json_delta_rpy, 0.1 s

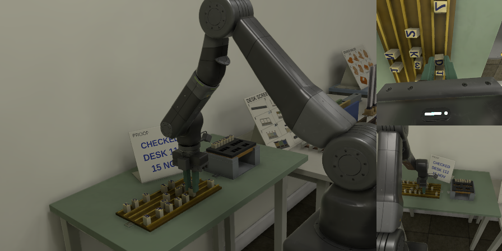R 580 -30 47, 0 0 -100, -99 -10 0, 19. Base. Camera -202 784 609, 66 -69 -30, -73 -68 -6

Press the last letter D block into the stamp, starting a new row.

{"arm": {"position": {"x": 0.1, "y": -3.0, "z": 14.1}, "grip": 0.00}}
